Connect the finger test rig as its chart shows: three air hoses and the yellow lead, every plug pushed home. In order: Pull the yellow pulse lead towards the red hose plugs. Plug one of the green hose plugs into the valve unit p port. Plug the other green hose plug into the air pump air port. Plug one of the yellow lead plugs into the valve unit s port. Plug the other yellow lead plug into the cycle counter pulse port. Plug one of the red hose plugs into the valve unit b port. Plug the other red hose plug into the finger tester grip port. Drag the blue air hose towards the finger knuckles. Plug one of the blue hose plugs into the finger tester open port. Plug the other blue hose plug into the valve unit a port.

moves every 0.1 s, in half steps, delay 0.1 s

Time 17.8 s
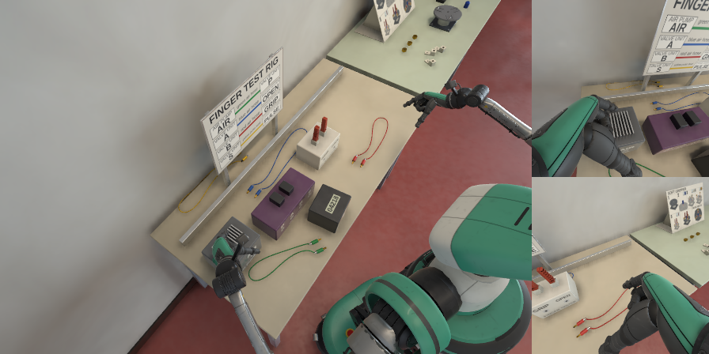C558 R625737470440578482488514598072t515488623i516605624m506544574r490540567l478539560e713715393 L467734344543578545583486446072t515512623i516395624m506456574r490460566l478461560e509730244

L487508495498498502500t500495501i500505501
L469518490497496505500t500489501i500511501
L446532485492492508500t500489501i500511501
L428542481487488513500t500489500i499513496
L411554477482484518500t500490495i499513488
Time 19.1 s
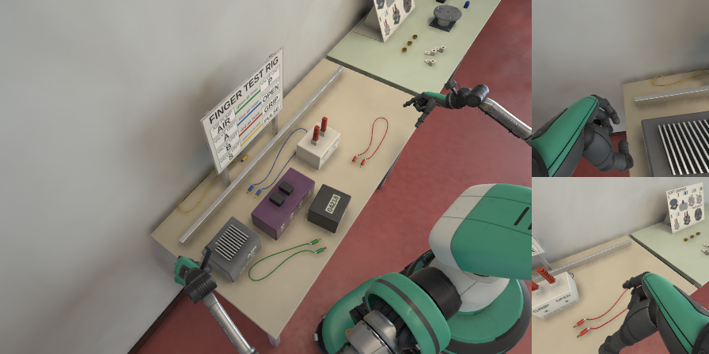C558 R625737470440578482488514598072t515488623i516605624m506544574r490540567l478539560e713715393 L432756334518593531593494464014t517474606i517433608m506456574r490460566l478461560e504720248

Lt500503500i500501500m501500500r500499500l501500500
Lt501499500m500500501
Lt500494499i500504500m500500499r500500499l500500499 B502501496
Lt500500501i500499501m500500501r500500501l500501500 B509504484
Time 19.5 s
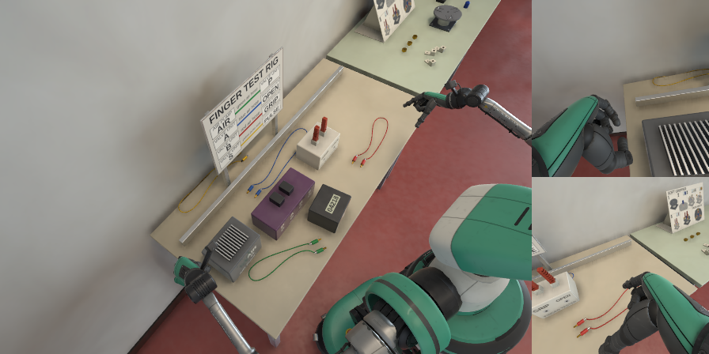C558 R625737470440578482488514598072t515488623i516605624m506544574r490540567l478539560e713715393 L432756334517593532593495464013t518473606i518435607m506457574r490459566l479461560e503720248

Lt500500501l500501500 B518508468
Lr500500501l500500501 B527512454
B534514443
B537515437
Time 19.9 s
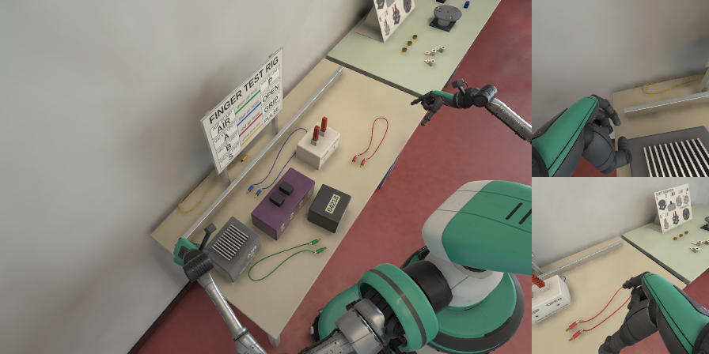C558 R633736473439578487496514599072t515488623i516605624m506544574r490540567l478539560e714715389 L429755352520593530590495457011t517472607i518435608m507457575r490460566l479462560e494720261

B536515437
B532514443
B527512454
B518508469
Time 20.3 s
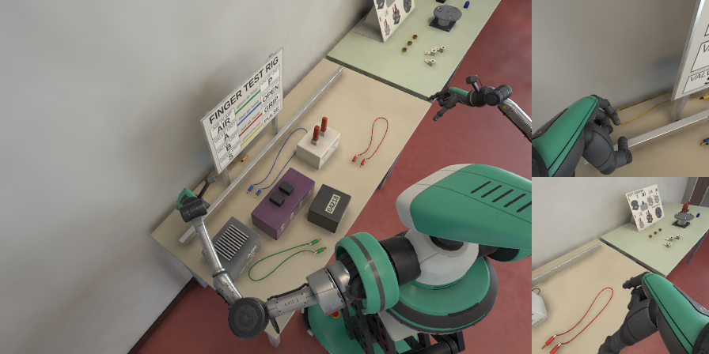C558 R651737479437578498515514598072t515488623i516605624m506544574r490540567l478539560e715715380 L428756399525593525580494440011t518472607i518435608m507457575r490460566l479461560e473720299

B508504485
hold
hold
hold
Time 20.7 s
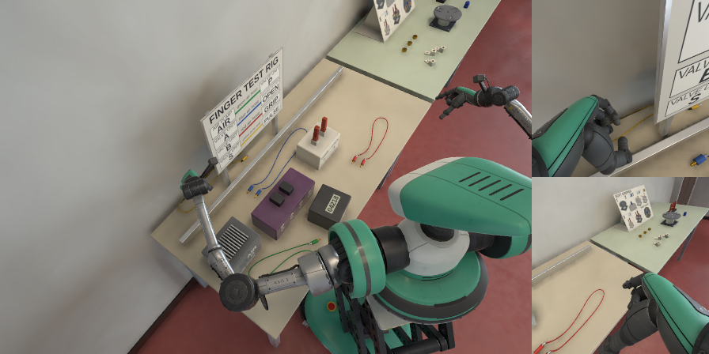C558 R655737479437578501519514597072t515488623i516605624m506544574r490540567l478539560e715715378 L429756409526593524578494437011t518472607i518435608m507457575r490460566l479461560e471720304

hold
hold
hold
hold
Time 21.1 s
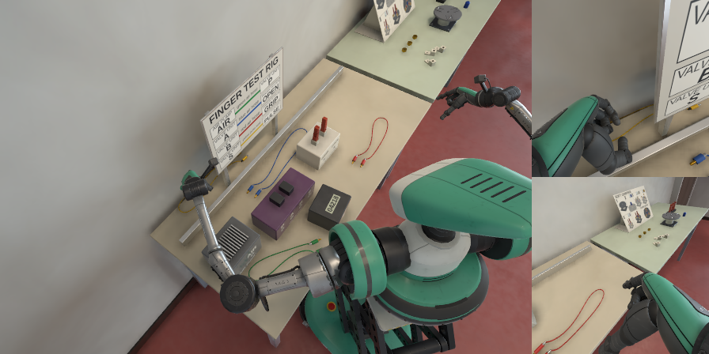C558 R655737479437578501519514597072t515488623i516605624m506544574r490540567l478539560e715715378 L429756408526593525578494437011t518472607i518435608m507457575r490460566l479461560e471720304

hold
hold
hold
L494512499
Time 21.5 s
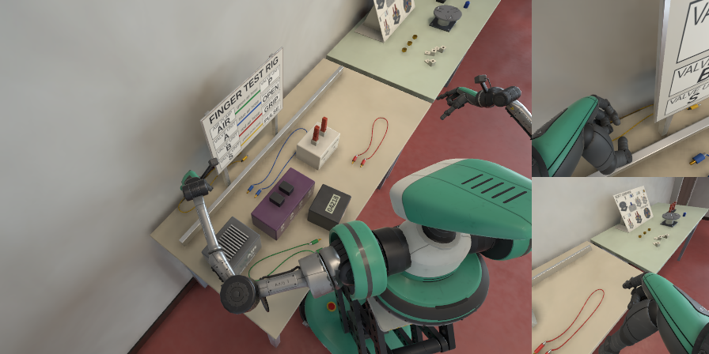C558 R655737479437578501519514597072t515488623i516605624m506544574r490540567l478539560e715715378 L429756408526593525578495437011t518472607i518435608m507457575r490460566l479461560e471720304

L487526499
L479544496
L472560494496500499500
L466578493493496504500
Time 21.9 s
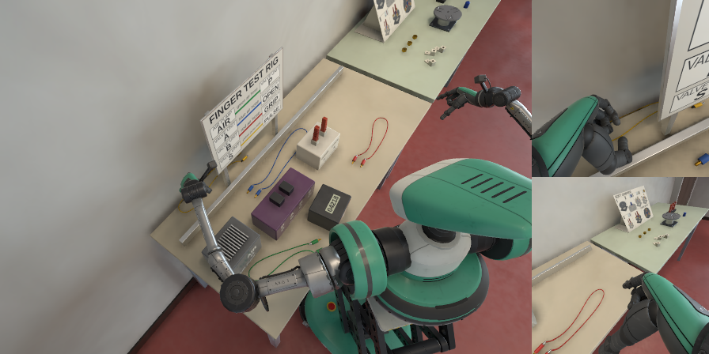C558 R655737479437578501519514597072t515488623i516605624m506544574r490540567l478539560e715715378 L426762407527593524578494437011t518472607i518435608m507457575r490460566l479461560e470719305

L462588494492492508500
L461582500493488516500
L463566508496488519500
L469546515499492515500
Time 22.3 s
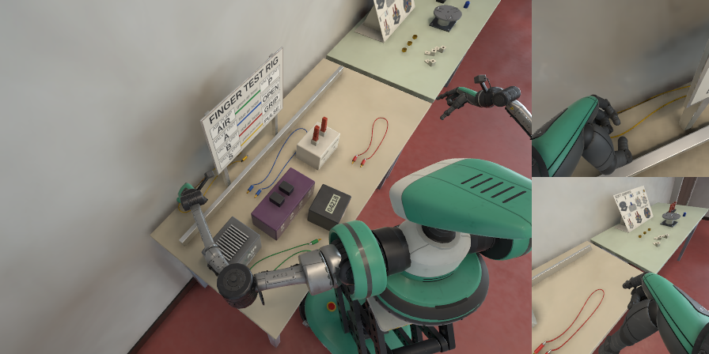C558 R655737479437578501519514597072t515488623i516605624m506544574r490540567l478539560e715715378 L419778406521596520581495441011t518472607i518435608m507457575r490460566l479461560e469714309

L477528515499496506500
L488512511
hold
L498500500
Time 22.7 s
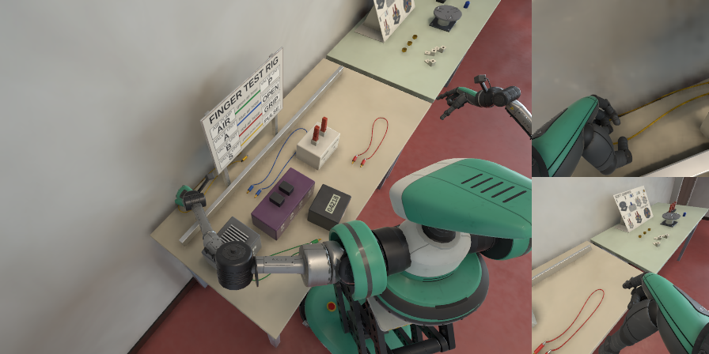C558 R655737479437578501519514597072t515488623i516605624m506544574r490540567l478539560e715715378 L414785409514597520583499444011t518472607i518435608m507457575r490460566l479461560e468704319

hold
hold
hold
hold
L500512500500492500500t500498499i500502499m500500499
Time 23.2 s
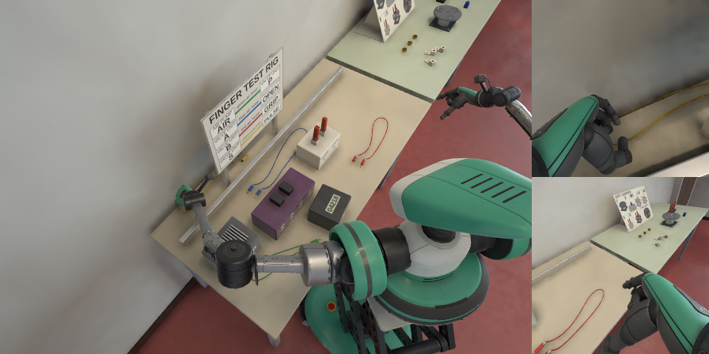C558 R655737479437578501519514597072t515488623i516605624m506544574r490540567l478539560e715715378 L414785409514597520583500444011t518472607i518435608m507457575r490460566l479461560e468704319

L498526502500486500500t500494498i500505498m500500498r500500498l500500498
L498534502500484500500t500497499i500502499m500500499r500500499l501500500
L498530502500486500500t501494498i501505498m500500498r500500498l500500498
L498528502500488500500t500502501i500498501m500500501r500500501l500500501
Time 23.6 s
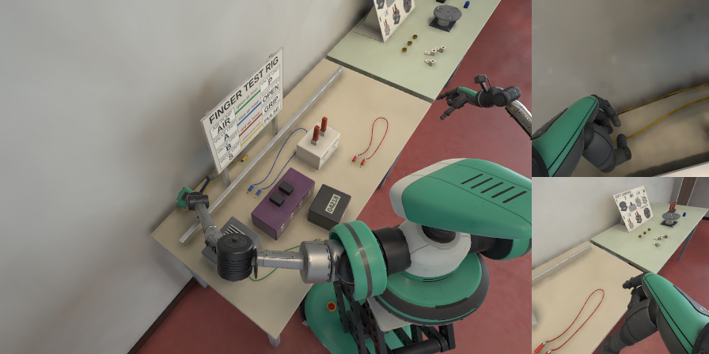C558 R655737479437578501519514597072t515488623i516605624m506544574r490540567l478539560e715715378 L413791409512597521588500453005t518467605i518438606m507457573r490460565l479461559e468701325

L498524502500492500500
L500524500
L500522500500498502500
L500514500
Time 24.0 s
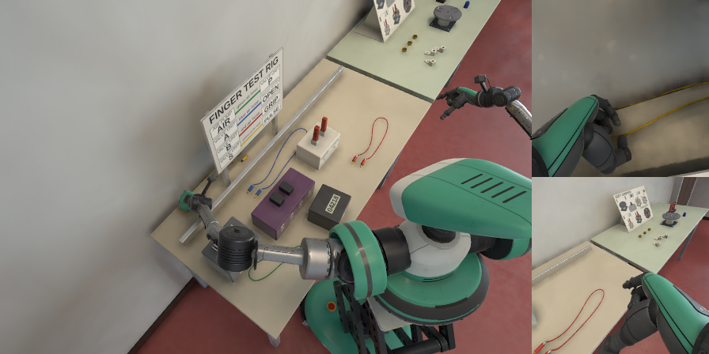C558 R655737479437578501519514597072t515488623i516605624m506544574r490540567l478539560e715715378 L413796409510597521590500456008t518470606i518436607m507457574r490460566l478461560e468701330

hold
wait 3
L500500500
L498504500
L498508502
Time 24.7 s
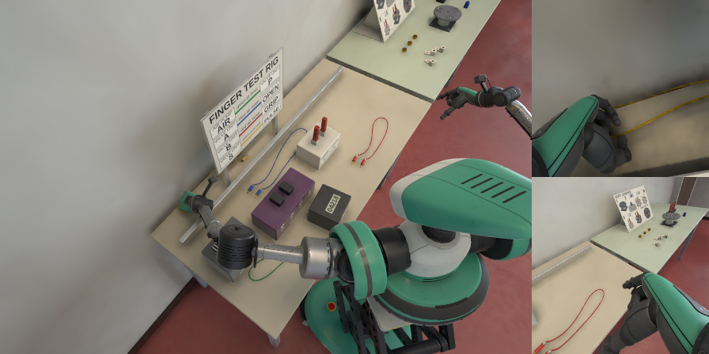C558 R655737479437578501519514597072t515488623i516605624m506544574r490540567l478539560e715715378 L413797409510597522590501456008t518470606i518436607m507457574r490460566l478461560e468701330

L500512502
L500512500
L500512498
L498510500
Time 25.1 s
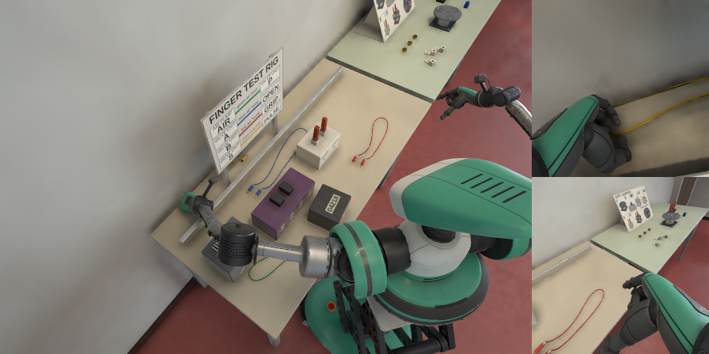C558 R655737479437578501519514597072t515488623i516605624m506544574r490540567l478539560e715715378 L413799410510597521590501456008t518470606i518436607m507457574r490460566l478461560e469702332

L500512500
L500498500
hold
hold
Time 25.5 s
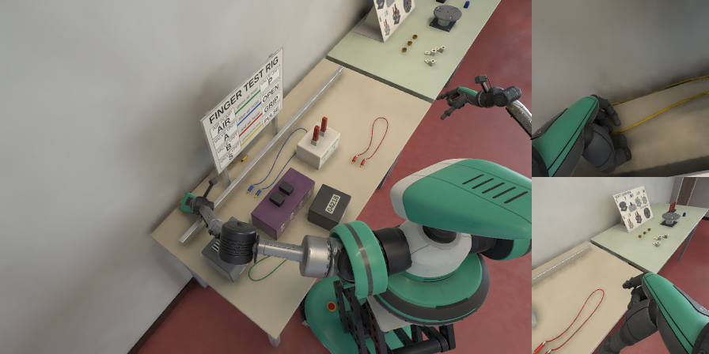C558 R655737479437578501519514597072t515488623i516605624m506544574r490540567l478539560e715715378 L413799410510597522590501456008t518469606i518436607m507457574r490460566l478461560e469702333

L500502498
hold
hold
Lt500497500i500502500
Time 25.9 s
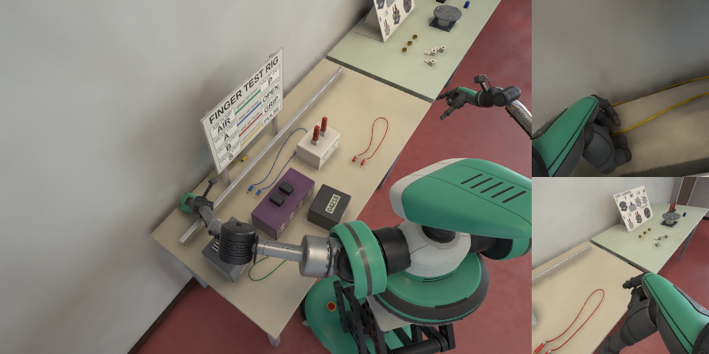C558 R655737479437578501519514597072t515488623i516605624m506544574r490540567l478539560e715715378 L413799410510597522590501456008t518470606i518436607m507457574r490460566l478461560e469702333

Lt500495500i500504500
Li500504500
Li501504500
Li501504500
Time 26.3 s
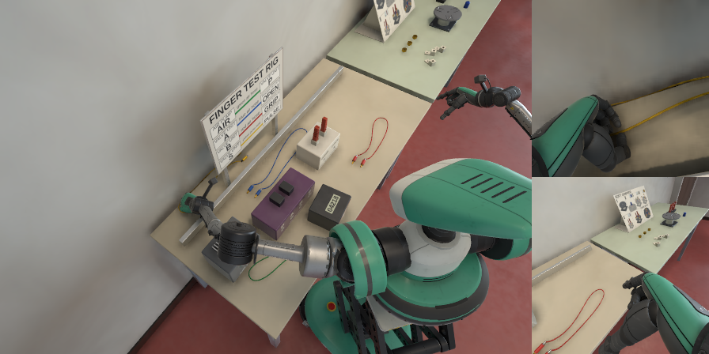C558 R655737479437578501519514597072t515488623i516605624m506544574r490540567l478539560e715715378 L413800410510597522590501456002t518465606i518440607m507457574r490460566l478461560e469702333

Lt500499500i501504500
Lt500498500i500504500
Lt500498500i500504500
Lt500497500i500504500
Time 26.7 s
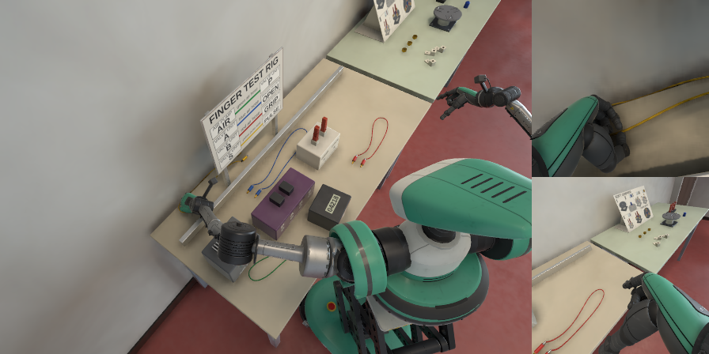C558 R655737479437578501519514597072t515488623i516605624m506544574r490540567l478539560e715715378 L413800410510597522590501456000t518463606i519445608m507457574r490460566l478461560e469702333

Li500504500
L500502500t499496500
L500504500t500496500i501504499
L500506500i501505499
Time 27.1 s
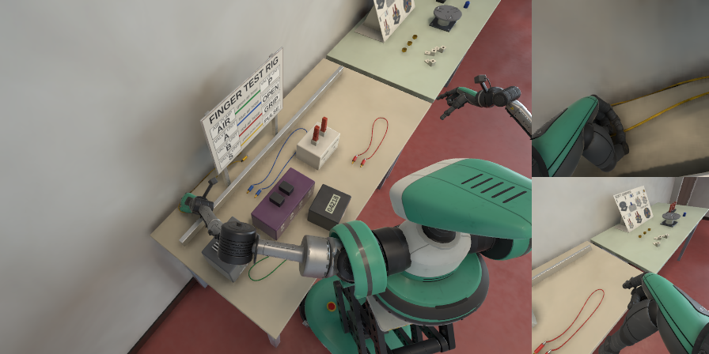C558 R655737479437578501519514597072t515488623i516605624m506544574r490540567l478539560e715715378 L413799409510597522590501456000t518461607i519448608m507457574r490460566l478461560e469702333

L500508500t500499499i500502499
L500510500500500498500t500495497i501506497m500500498r500500498l501500498
L500508500t501491494i502509494m500500497r500500497
Lt501489494i502510494m500500497l501500497
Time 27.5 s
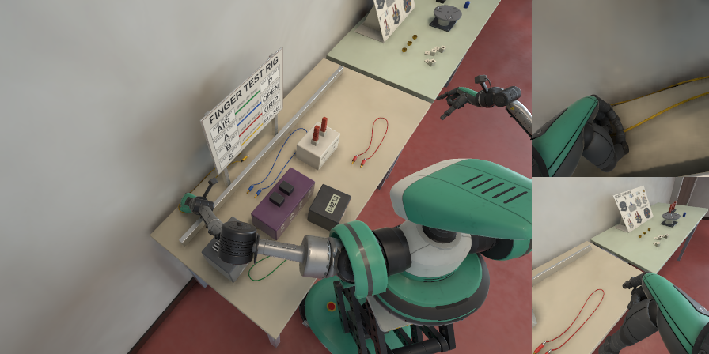C558 R655737479437578501519514597072t515488623i516605624m506544574r490540567l478539560e715715378 L413800409510597522590500456000t518461606i519448608m507457572r490460564l479461558e469702333

L500506500500500500500m500500497r500500497l501500497
Lm500500497r500500497
Lm500500497l501500498
Lm500500497r500500497l500500498
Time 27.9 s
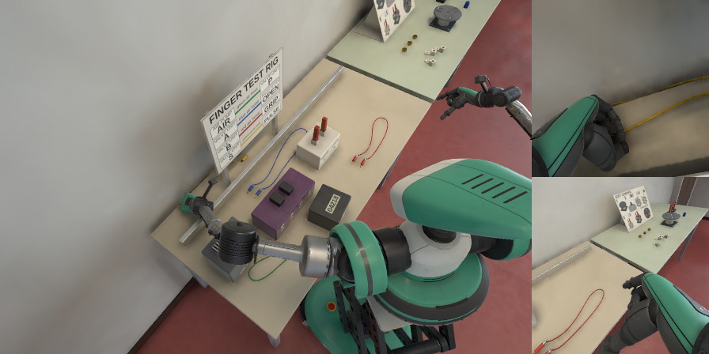C558 R655737479437578501519514597072t515488623i516605624m506544574r490540567l478539560e715715378 L413800409510597522590500456000t518461606i519448608m507456569r490460561l479461555e469702333

L498500500
L500500500t500494496i501505496m499500500r499500500l500499500
L500498500t500502499i500496499m500500502r500500502l500500503
L500496500t500507500i499490500m500502505r500499505
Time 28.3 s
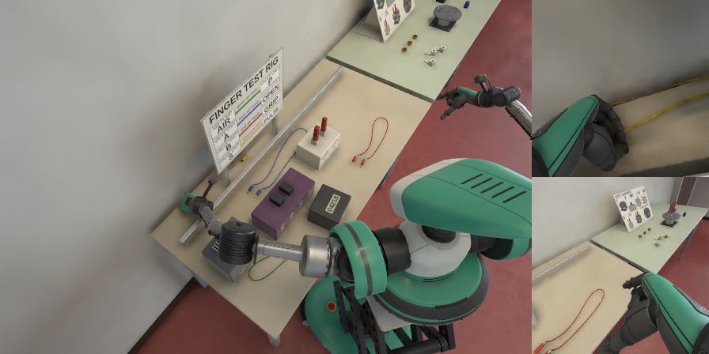C558 R655737479437578501519514597072t515488623i516605624m506544574r490540567l478539560e715715378 L413800410510597522590500456000t518461606i519447607m506456568r490460560l479460555e469702333

L500494500t499509501i498489501
L500494500m500500505r500500504l500500502
Li499497500l500500502
Lt500501500m500499501
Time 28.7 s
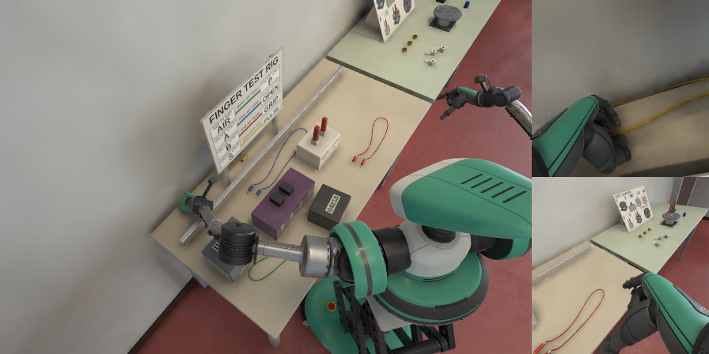C558 R655737479437578501519514597072t515488623i516605624m506544574r490540567l478539560e715715378 L413799410510597522590500456008t517470607i518437608m507457573r490460565l479461558e469702332

Lm500499501l500500502
Lt500499500
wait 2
L500504500
L498508500
L498510500
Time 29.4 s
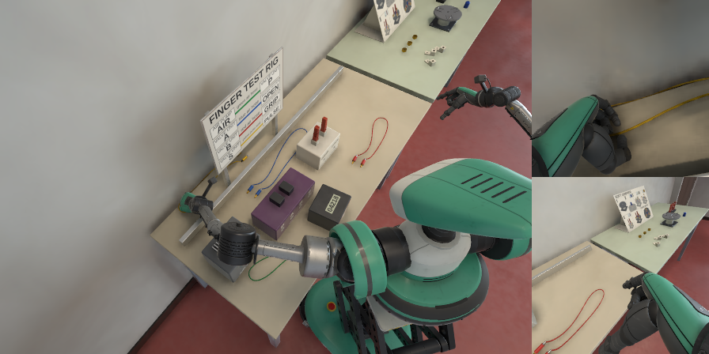C558 R655737479437578501519514597072t515488623i516605624m506544574r490540567l478539560e715715378 L412799410510597522590500456007t517469607i518437608m507457574r490460566l478461560e469702333

L498508500
L498512500
L498502500t500501501
hold
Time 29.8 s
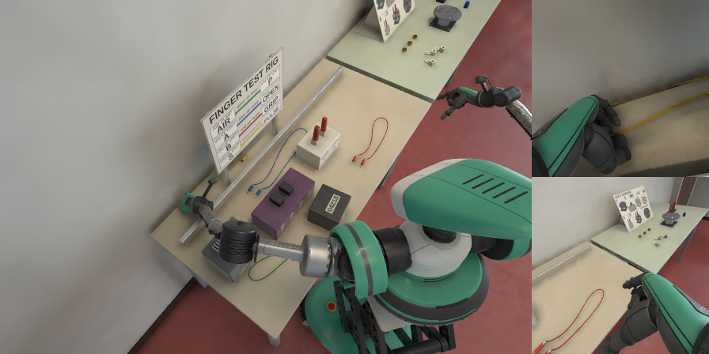C558 R655736479437578501519514597072t515488623i516605624m506544574r490540567l478539560e715715378 L412800410510597522590500456007t517469605i518437608m507457574r490460566l478461560e469702334

hold
hold
hold
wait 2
L498504500499500496500t500501501
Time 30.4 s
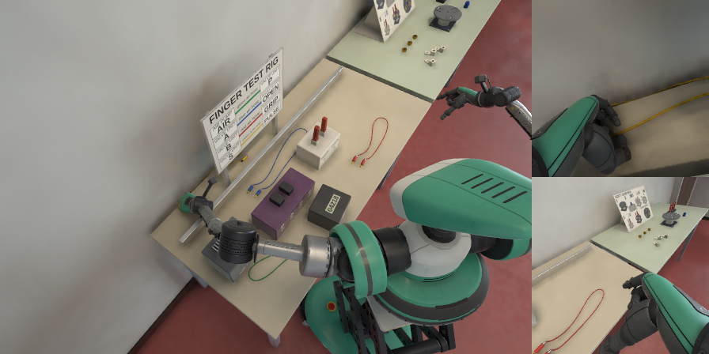C558 R655737479437578501519514597072t515488623i516605624m506544574r490540567l478539560e715715378 L412800410510597522590500456007t517469606i518437608m507457574r490460566l478461560e469702334

L498506500496502493500
L498508500496502493500
L500508498
hold
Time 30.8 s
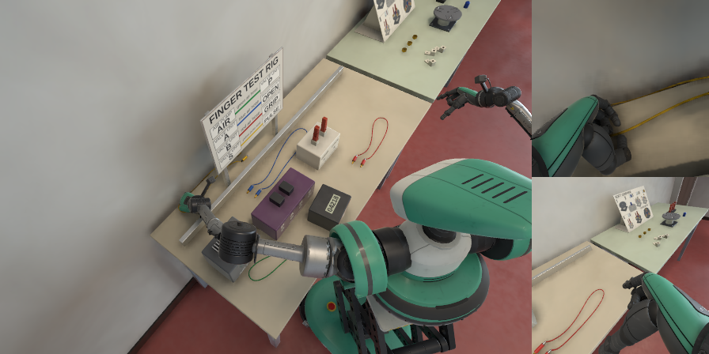C558 R655737479437578501519514597072t515488623i516605624m506544574r490540567l478539560e715715378 L412800410514597520589496456007t517469606i518437607m507457574r490460566l478461560e469704334

Li500500501
hold
hold
Lt500496500i500503501
Lt500495500i500504501
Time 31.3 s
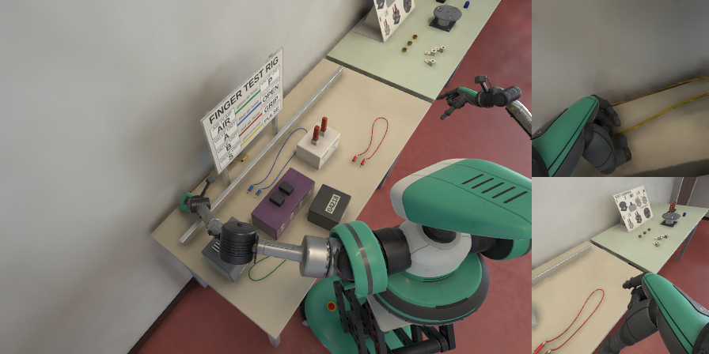C558 R655737479437578501519514597072t515488623i516605624m506544574r490540567l478539560e715715378 L412800410514597520590496456007t518469606i518438607m507457574r490460566l478461560e469704334

hold
L502510498i501504501
L502508498i501504501
Li500504501
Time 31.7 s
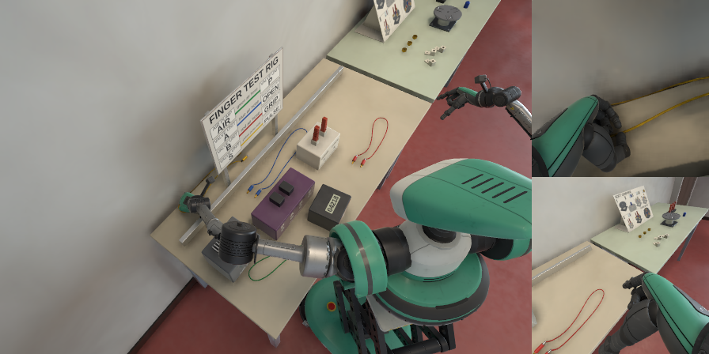C558 R655737479437578501519514597072t515488623i516605624m506544574r490540567l478539560e715715378 L412800410514597520589496456000t518464606i519443607m507456574r490460566l478461560e469704334

Lt500498501i500504501
Li500504501
L502508498t499497501i500504501
Li500504500
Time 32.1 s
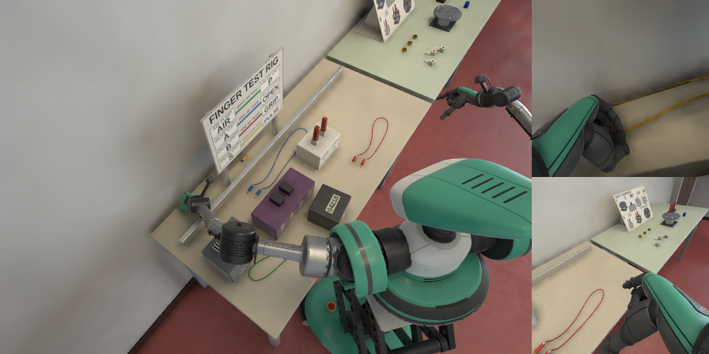C558 R655737479437578501519514597072t515488623i516605624m506544574r490540567l478539560e715715378 L412800410514597520589496456000t518462606i519448607m507456574r490460566l478461560e469704334

L500510498t500497500i501504499
L500510498t499496500i500502500
Lt500497498i501503498m500500499l501500499
Lt500493496i501507496m500500497r500500497l501500497
L500508498t501490494i502510494
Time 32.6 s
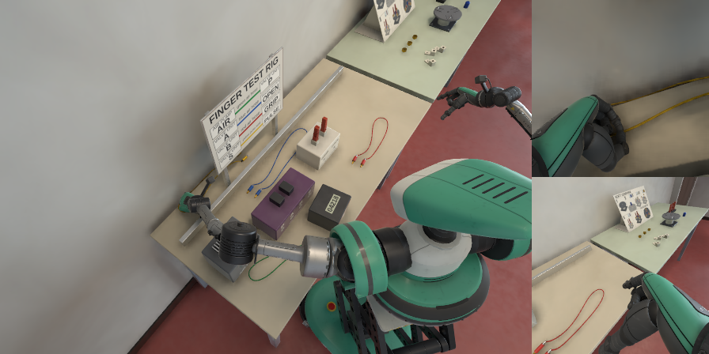C558 R655737479437578501519514597072t515488623i516605624m506544574r490540567l478539560e715715378 L412800410514597520589496456000t518462606i519448607m507456573r490460565l479461559e469704334

Lm500500497r500500497
Lm500500497r500500497l501500497
Lm500500497
Lm500500497r500500497
Lm500500497r500500497l500500498
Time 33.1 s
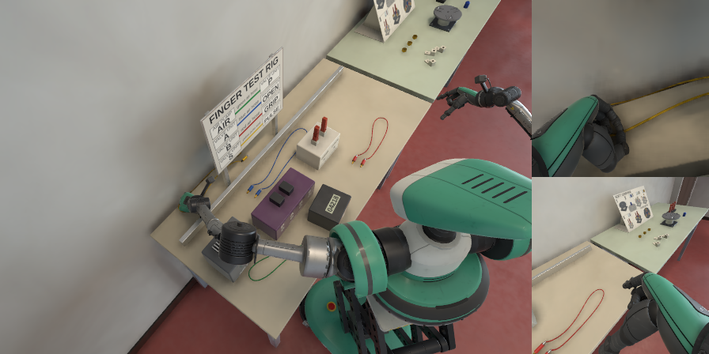C558 R655737479437578501519514597072t515488623i516605624m506544574r490540567l478539560e715715378 L412800410514597520589496456000t518462606i519449607m507456569r491460561l480461555e469704334

Lm500500497l500500498
L500500500m500500497r499499498
L500496498m500500497r499499498l500499498
L500492498
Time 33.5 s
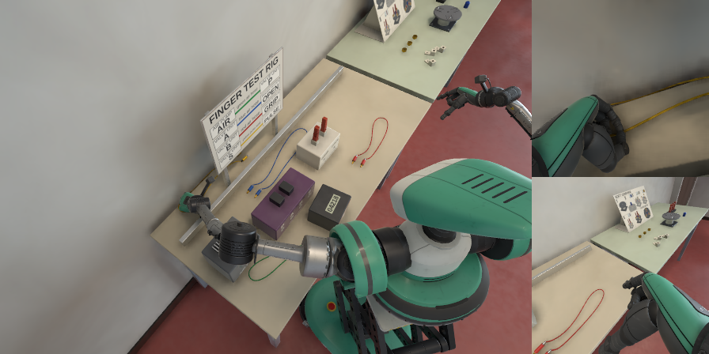C558 R655737479437578501519514597072t515488623i516605624m506544574r490540567l478539560e715715378 L412800410515597520589496456000t518462606i519449608m507456565r490460558l479461553e469703333

L502482498t501491495i502507495m500499498r500499499
L503472497t500495497i501505497r500499499l500499499
L503466497r500498499
L503466495
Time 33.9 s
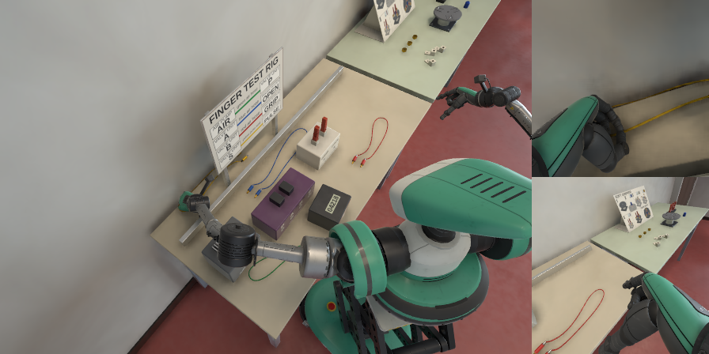C558 R655736479437578501519514597072t515488623i516605624m506544574r490540567l478539560e715715378 L413796410515597520590496456000t518462607i519449608m507455563r490459557l479459551e468702330

L502466498l500499500
L503474497
L502486500
L502496498
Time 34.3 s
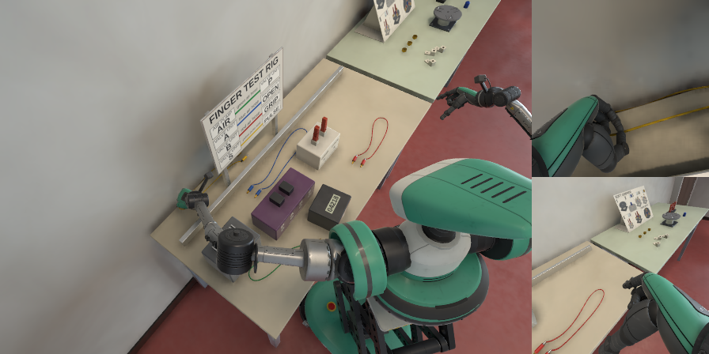C558 R655736479437578501519514597072t515488623i516605624m506544574r490540567l478539560e715715378 L413790409515597520589496456000t518462607i519449608m507455563r490458556l478458551e468700326

hold
L500500500
hold
hold
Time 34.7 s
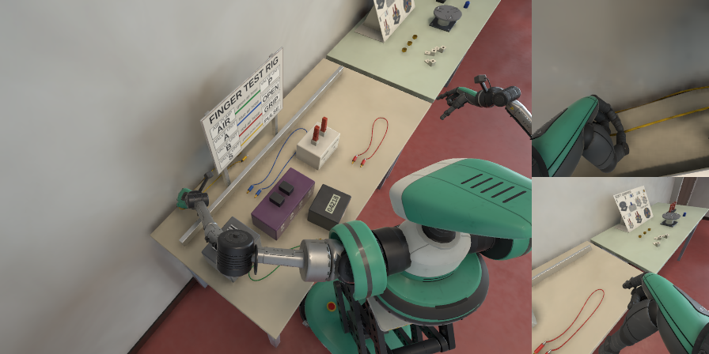C558 R655737479437578501519514597072t515488623i516605624m506544574r490540567l478539560e715715378 L413790409515597520589495456000t518462607i519449608m507455563r490458556l478458551e468701326

L501480496502500500500
L500458492506498499500
L501432485512496497500e500550416
L507418484516496497500t500494497
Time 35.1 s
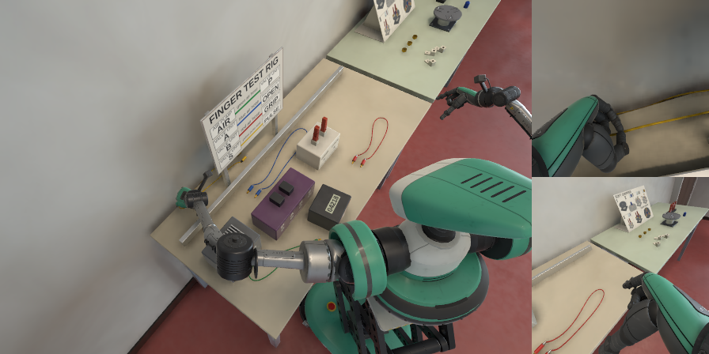C558 R655737479437578501519514597072t515488623i516605624m506544574r490540567l478539560e715715378 L413784409515596523590496456000t518462607i519449608m507455563r490458556l478458551e468704317

L507410484516496497500t500493496i501506496
L507408486516496497500t500492496i501507496
L504408483516496497500t501491495i502508495
L505406485515494495500t501490494i502509494
